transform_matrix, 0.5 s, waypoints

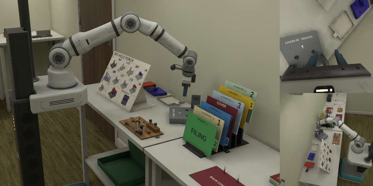R 717 -187 136, 12 32 -94, 59 74 33, 56. Base. Camera -390 -1879 850, 41 85 -34, 90 -43 0
matrix: -0.799 0.589 0.119 0.717 0.592 0.739 0.322 -0.187 0.101 0.328 -0.939 0.136; gripper: 0.056
base: 0.000 0.000 0.000

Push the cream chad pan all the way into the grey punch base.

matrix: -0.981 0.182 0.065 0.705 0.193 0.945 0.264 -0.169 -0.014 0.271 -0.962 0.131; gripper: 0.057
